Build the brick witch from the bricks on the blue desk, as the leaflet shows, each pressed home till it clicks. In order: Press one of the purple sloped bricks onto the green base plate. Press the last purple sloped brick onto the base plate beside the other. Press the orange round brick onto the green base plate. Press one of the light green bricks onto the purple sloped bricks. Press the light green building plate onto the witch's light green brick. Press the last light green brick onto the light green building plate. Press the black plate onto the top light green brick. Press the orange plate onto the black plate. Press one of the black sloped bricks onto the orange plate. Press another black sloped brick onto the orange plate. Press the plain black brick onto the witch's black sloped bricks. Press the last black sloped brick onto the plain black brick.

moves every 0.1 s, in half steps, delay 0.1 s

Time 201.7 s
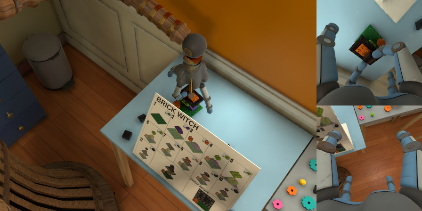C560 R540742271545587520485529406195t500390679i609500679m500609679r391500679e432750274 L525778427500600500424500435030t500526662i617500677m500476662r384500677e440675480

Lt500508502i516500491m500489500r484500491
Lt500505501i517500490m500492500r483500490
Li516500490r484500490
Li513500491m500499501r487500491
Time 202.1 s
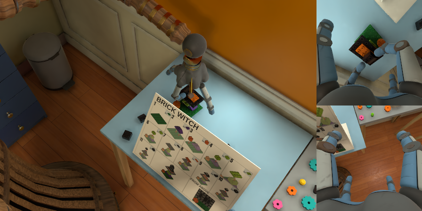C560 R540742271545587520485529406195t500390679i609500679m500609679r391500679e432750274 L525778427500600500424500435046t500533663i630500670m500468662r371500670e440675480

Li511500492r489500492
Li507500494r492500494
L498496500i504500497
L498492500t500501500
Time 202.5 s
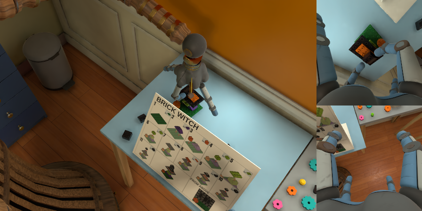C560 R540742271545587520485529406195t500390679i609500679m500609679r391500679e432750274 L525778427500600500424500435047t500533663i644500660m500466663r355500658e440675480

L494482504i504500496
L488474514r499500499
L468476542502504500500
L447484570504512502500i504500496e454480544
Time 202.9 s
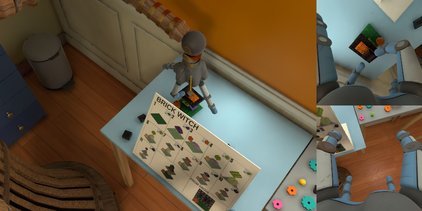C560 R540742271545587520485529406195t500390679i609500679m500609679r391500679e432750274 L523775430500600500424500436048t500534663i643500660m500466663r355500659e436673484

L431492587506526506500r498500498e450474546
L419496587512540510500e452468542
L401498559516548510500e454466538
L384500521518552508500e456464534
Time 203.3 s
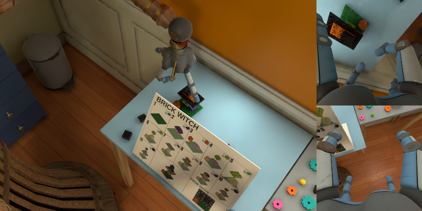C560 R540742271545587520485529406195t500390679i609500679m500609679r391500679e432750274 L509773446497600506413501451048t500534662i643500660m500466663r356500659e427668493

L378500485518552506500e472466522
L382502461518548506500e490474510
L402522459514536506500e502496500
L428542469508522504500e506518494
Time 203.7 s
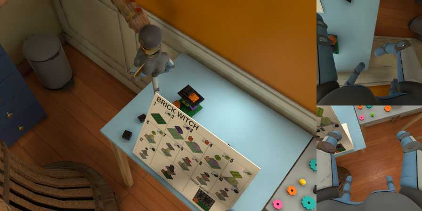C560 R540742271545587520485529406195t500390679i609500679m500609679r391500679e432750274 L484773446499598520401501488048t500534662i643500660m500466663r356500659e418660499

L462544482504510502500
L488536492
L498518498
L498504500
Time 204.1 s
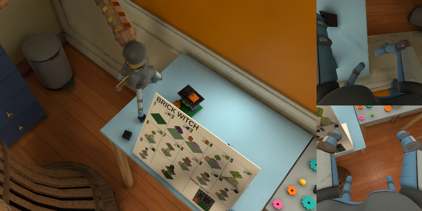C560 R540742271545587520485529406195t500390679i609500679m500609679r391500679e432751274 L475783442500597524400500498048t500534663i643500660m500467663r356500659e419665498

hold
hold
hold
hold
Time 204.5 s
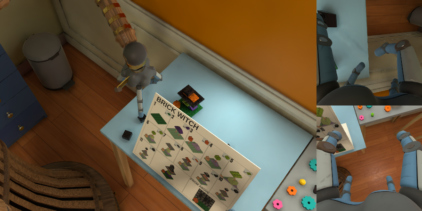C560 R540742271545587520485529406195t500390679i609500679m500609679r391500679e432751274 L474783442500597524400500498048t500534663i643500660m500467663r356500659e419665498

L500514498
L500526498
L500526498
L500516500
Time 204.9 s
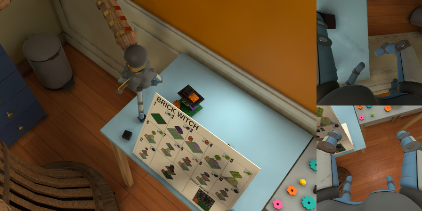C560 R540742271545587520485529406195t500390679i609500679m500609679r391500679e432751274 L475787442499597524400500498048t500534663i643500660m500467663r356500659e419667497

L504508508i506500495
L508504520
L518500538i502500498e502486502
L528498554
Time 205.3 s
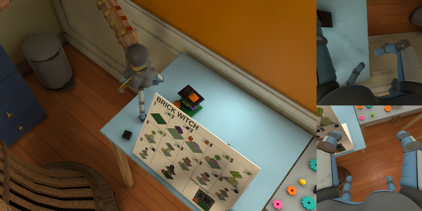C560 R540742271545587520485529406195t500390679i609500679m500609679r391500679e432750274 L477789447500597523400500498048t500534663i649500655m500467663r356500659e418667498

L535498564i497500502
L535498566i496500503
L535498566
L533500564i499499501e500490502
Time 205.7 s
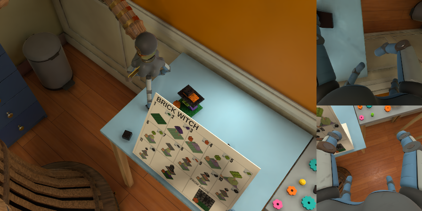C560 R540742271545587520485529406195t500390679i609500679m500609679r391500679e432750274 L484788459499597523400500498048t500534663i647500656m500467663r356500659e416665499

L533500562e504490500
L531498558
L522498544
L512496526i497500503
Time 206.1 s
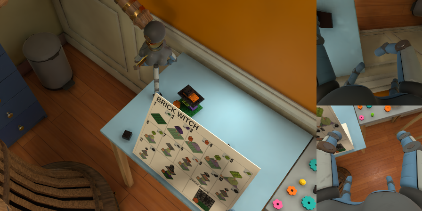C560 R540742271545587520485529406195t500390679i609500679m500609679r391500679e432750274 L492789473499597523400500498048t500534663i648500655m500467663r356500659e415663500

L506490510i496500504
L502482502
L500476492
L498472480i501500499
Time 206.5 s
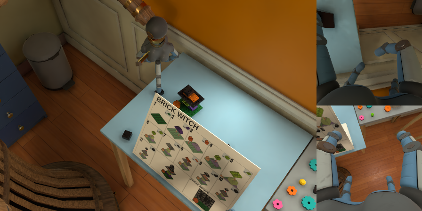C560 R540742271545587520485529406195t500390679i609500679m500609679r391500679e432750274 L493786475500597524400500498048t500534663i644500659m500467663r356500659e415662501

L500478446496490500500e520498490
L503484410488476498500e528512484
L505492386480456496500e522538482
L505504380474442494500e504562486
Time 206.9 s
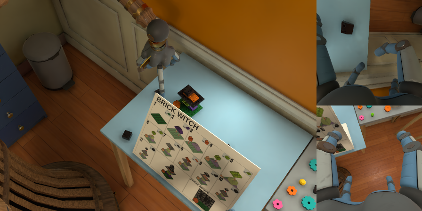C560 R540742271545587519485529406195t500390679i609500679m500609679r391500679e432750274 L493782461498598518401501485048t500534663i645500658m500467663r356500659e418662499

L503528404474446492500e494572486
L499550434480460492500e488572486
L500552466488478494500e492554488
L498540490
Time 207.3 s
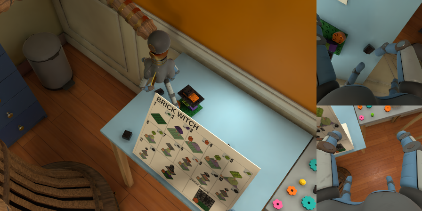C560 R540742271545587520485529406195t500390679i609500679m500609679r391500679e432750274 L494790441499600501413500451048t500534663i646500658m500467663r356500659e417675496

L498518498
hold
L498498500
hold
L498500500t500497500m500503500r498500498
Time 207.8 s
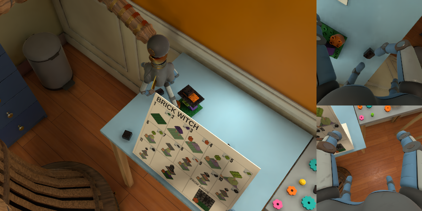C560 R540742271545587520485529406195t500390679i609500679m500609679r391500679e432751274 L494794441500600500413500450048t500534663i646500658m500467663r356500659e416679495

L498508498t500495500m500505500
L498516496m500505500
L498518496m500505500
L498516496t500498501m500505500
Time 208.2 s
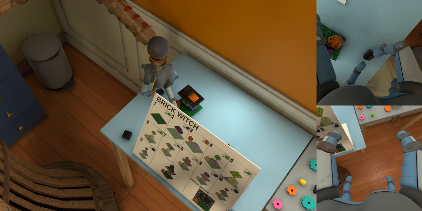C560 R540742271545587520485529406195t500390679i609500679m500609679r391500679e432751274 L494797441500600500413500450038t500529663i646500658m500472663r357500660e417682495

L498512498t500495501m500505500
Lt500495500m500506500
L500500500t500495500m500506500
Lt500499499m500501499
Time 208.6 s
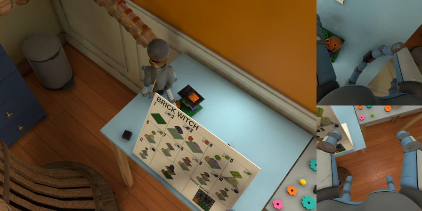C560 R540742271545587520485529406195t500390679i609500679m500609679r391500679e432751274 L494799440500600500413500450028t500525664i646500658m500477664r357500660e417683494

Lt500493495i497500503m500510493r499500499
Lt500487490i493500506m500519485r503500502
L498494498t500483488i492500506m500525480r506500505
L498486498i492500506r507500506
L498476500i492500506r505500504
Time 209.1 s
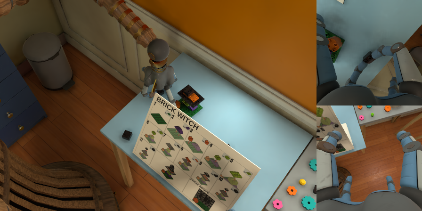C560 R540742271545587520485529406195t500390679i609500679m500609679r391500679e432751274 L494798440500600500413500450025t500523662i638500664m500478662r364500666e417682494

L498468500500502500500i492500505r505500503
L498456498500512500500i492500505r504500503e508470506
L498448498500524500500i492500505e510458508
L498442498500540500500i492500505r499500499e512452508
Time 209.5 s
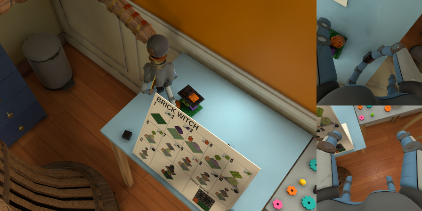C560 R540742271545587520485529406195t500390679i609500679m500609679r391500679e432750274 L494790441500600500410500456025t500523662i629499670m500478662r372500672e417676497

L498442500500554500500i491500505e512450508
L500442498500570502500i491501504e514446506
L504444496500582502500e518446502
L512448492500588500500e524450496
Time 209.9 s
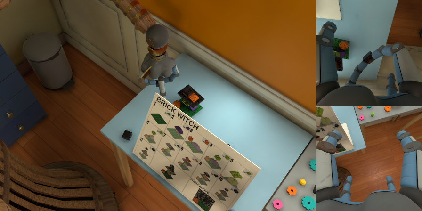C560 R540742271545587520485529406195t500390679i609500679m500609679r391500679e432750274 L494779441500600500400500492025t500523662i619500675m500478662r375500674e418667498

L520454488500592500500e530456490
L530464482500592500500e540462482
L536474478500592500500e548474474
L540484476500592502500e546488472
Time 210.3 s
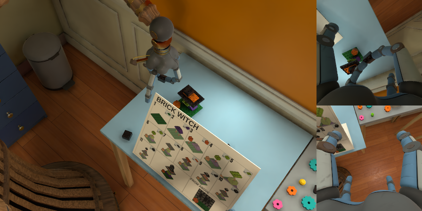C560 R540742271545587519485529406195t500390679i609500679m500609679r391500679e432751274 L500769437500600500424501565025t500523662i616500676m500478662r376500674e426654496

L544490476502592500500e546494470
L544496476500592498500e546498468
L542498476500590500500e546500466
L542498476500588500500e546502464
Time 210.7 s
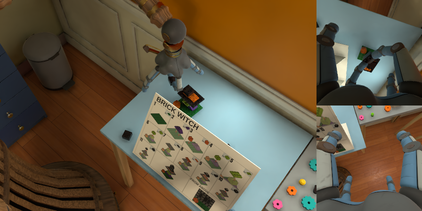C560 R540742271545587520485529406195t500390679i609500679m500609679r391500679e432750274 L510767432500600500485500599025t500523662i616500676m500478662r376500674e435653489

L544498474500588498500e540506466
L544498474500586498500e538506466
L546500474500578498500e544510460
L548500472500564498500e538512462
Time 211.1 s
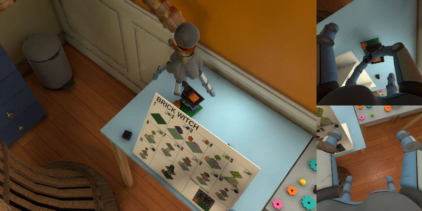C560 R540742271545587519485529406195t500390679i609500679m500609679r391500679e432751274 L520768427499600500549501587025t500523662i616500676m500478662r376500674e444654481

L546504474500548498500e538516460
L538512478502534498500
L522522486502518498500
L508526494500506498500
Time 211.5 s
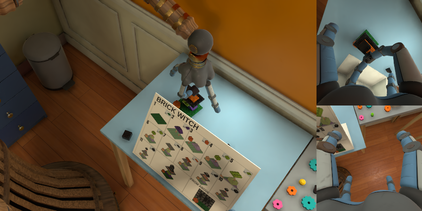C560 R540742271545587520485529406195t500390679i609500679m500609679r391500679e432751274 L530770421500600500575500566025t500523662i616500676m500478662r376500674e451657474

L498522500
L496514500
hold
L498500500
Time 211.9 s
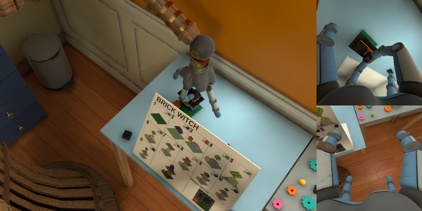C560 R540742271545587520485529406195t500390679i609500679m500609679r391500679e432751274 L530774421500600500576500565025t500523662i616500676m500478662r376500674e451660474

hold
hold
L494500500500502500500
L492502500
L492504502
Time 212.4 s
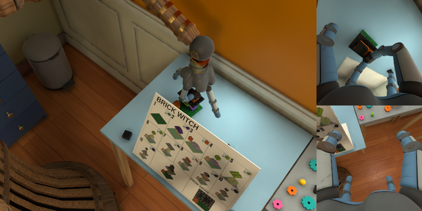C560 R540742271545587520485529406195t500390679i609500679m500609679r391500679e432751274 L530775421500600500576500565025t500523662i616500676m500478662r376500674e450660474

L494504502
L494506502
L494506502
L496504502
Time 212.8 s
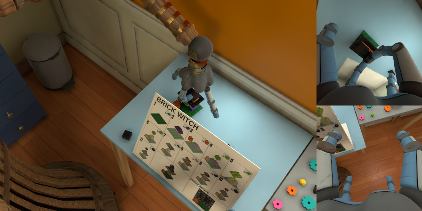C560 R540742271545587520485529406195t500390679i609500679m500609679r391500679e432751274 L529776422500600500576500565025t500523662i616500676m500478662r376500674e450661474

L498504502
L498506500
L498506500
L498506500
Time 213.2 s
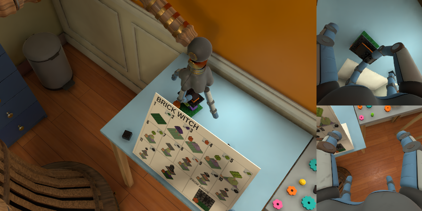C560 R540742271545587520485529406195t500390679i609500679m500609679r391500679e432751274 L528778422500600500576500565025t500523662i616500676m500478662r376500674e450662474

L498510500
L498516500e504508492
L498520500
hold
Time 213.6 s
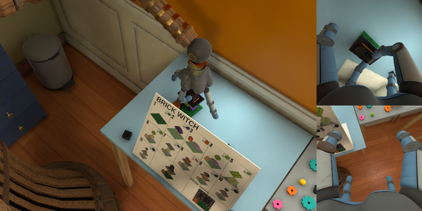C560 R540742271545587520485529406195t500390679i609500679m500609679r391500679e432750274 L529779422500600500576500565025t500523661i616500676m500478662r376500674e450662474

hold
L496504502
L496498502
L496496500
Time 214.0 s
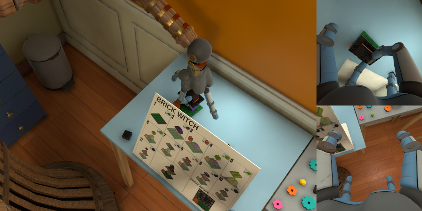C560 R540742271545587520485529406195t500390679i609500679m500609679r391500679e432750274 L529779422500600500576500565025t500523662i616500676m500478662r376500674e450662474

hold
hold
hold
hold
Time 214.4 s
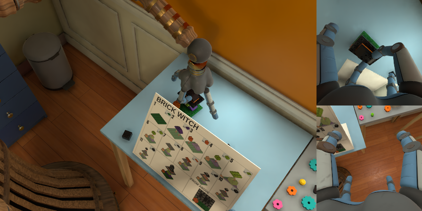C560 R540742271545587520485529406195t500390679i609500679m500609679r391500679e432750274 L528778422500600500576500565025t500523662i616500676m500478662r376500674e450662474

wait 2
Lt500488492i499500501m500519487r496500498
Lt500496497i499500500m500507496r499500499
Lt500501500i500500499m500500501r501500500
Lt500501500i501500500m500499500r501500501
Lt500502500i501500500m500498500r504500502
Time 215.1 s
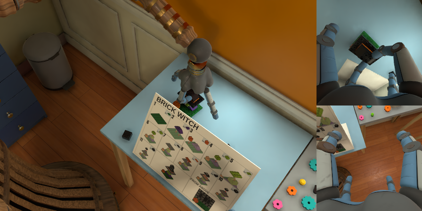C560 R540742271545587520485529406195t500390679i609500679m500609679r391500679e432750274 L528778422500600500576500565028t500524662i615500676m500477663r376500674e450662474

Lt500502499m500498499
L498500500t500506500i508500496m500494500r494500497
Lt500508501i516500491m500490500r485500490
Lt500506501i517500490m500492501r481500487
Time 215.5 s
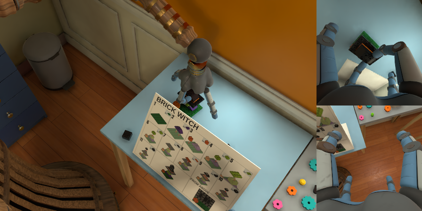C560 R540742271545587520485529406195t500390679i609500679m500609679r391500679e432750274 L528778422500600500576500565034t500528662i618500676m500474662r377500675e450662474

Li515500490r486500490
Li512500492r490500492
Li509500494
Li507500495r496500497
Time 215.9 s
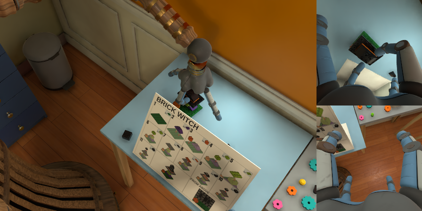C560 R540742271545587520485529406195t500390679i609500679m500609679r391500679e432750274 L528778422500600500576500565047t500533663i641500662m500466663r357500660e450662474

L498496500
L498490500i502500498
L498480498
L498466496
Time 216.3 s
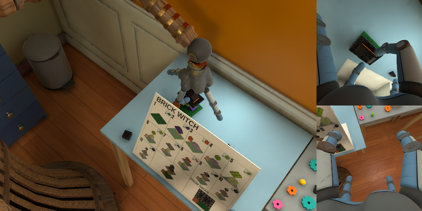C560 R540742271545587520485529406195t500390679i609500679m500609679r391500679e432750274 L528778422500600500576500565047t500533663i644500659m500466663r355500658e450661474

L496442486i503500497e502468502
L496416476500502498500e504452502
L496392466500504498500e506438500
L494382460498504500500e508436498
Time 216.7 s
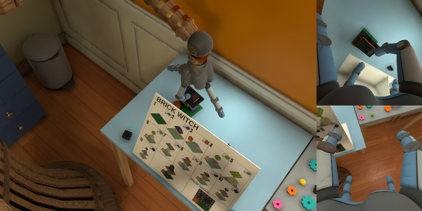C560 R540742271545587520485529406195t500390679i609500679m500609679r391500679e432750274 L528765419501600500577499564047t500534663i644500660m500466663r355500658e449654476

L494376458498504502500e508436492
Re504498502 L494376456498504500500e506436490
L492380454498506500500e504436488
L486386448498506500500e506444484
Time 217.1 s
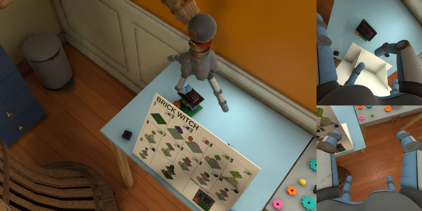C560 R540742271545587520485529406195t500390679i609500679m500609679r391500679e431750274 L527739410502600499578499562047t500534663i644500660m500466663r354500658e450638476

L473400434496510500500e506452484
L455426420494516500500e506468486
L433462417494520498500e502486494
L413492419492524496500e498500502
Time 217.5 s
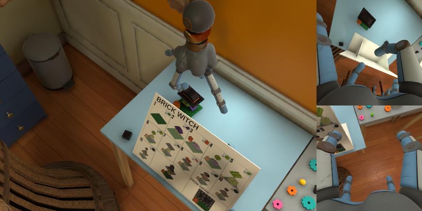C560 R540742271545587520485529406195t500390679i609500679m500609679r391500679e432750274 L522718396503600497583499555047t500534663i644500660m500466663r354500658e450626473

L401508427490526496500e492512512
L395514435490526498500e492518514
L397530439490526498500e498526508
L405550439490524500500e508538500
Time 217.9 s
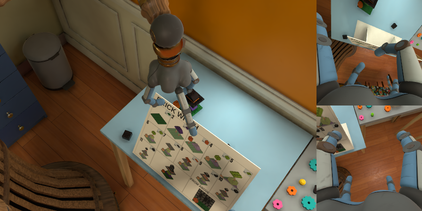C560 R540742271545587520485529406195t500390679i609500679m500609679r391500679e432750274 L499719378505599490593499537047t500534663i644500660m500466663r354500658e448627476

L421574443492522500500e518556492
L438590447492520500500e524568484
L450602450492516500500e524576482
L456608454494514500500e526582476
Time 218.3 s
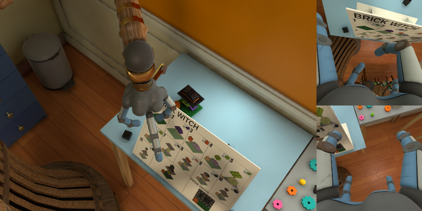C560 R540742271545587520485529406195t500390679i609500679m500609679r391500679e432750274 L483736365504599483598500521048t500534663i644500660m500466663r354500658e453640472

L458610456494514498500e522588470
L460610456494514498500e518588470
L462608456494512498500e516584466
L462608456496512498500
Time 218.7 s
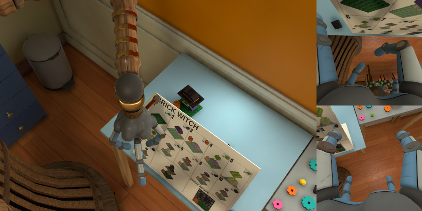C560 R540742271545587520485529406195t500390679i609500679m500609679r391500679e432750274 L474761355502598479599500510048t500534663i644500660m500466663r354500658e457659465

L466600462496512498500
L472586470496510500500
L482560482496506500500
L490536494
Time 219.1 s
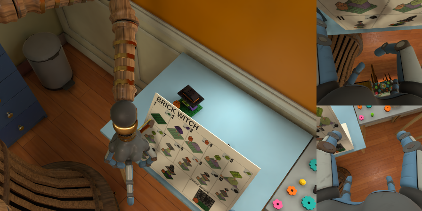C560 R540742271545587520485529406195t500390679i609500679m500609679r391500679e432751274 L468782347500597476600501502048t500534663i644500660m500466663r354500658e458674459

L494516500
hold
hold
L498498500
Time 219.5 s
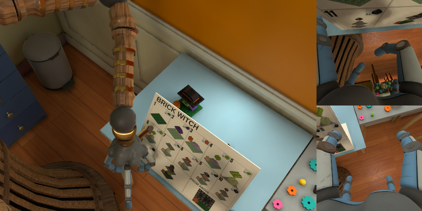C560 R540742271545587520485529406195t500390679i609500679m500609679r391500679e432751274 L467786347500597476600500502048t500534663i644500660m500466663r354500658e458676459

L498500500
L498510500
L498522502
L498526502
L498526500
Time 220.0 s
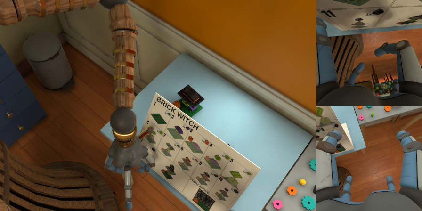C560 R540742271545587520485529406195t500390679i609500679m500609679r391500679e432751274 L467788346500597476600500502048t500534663i644500660m500466663r354500658e457677458

L498518500
L498508502
L494502504
L488500508
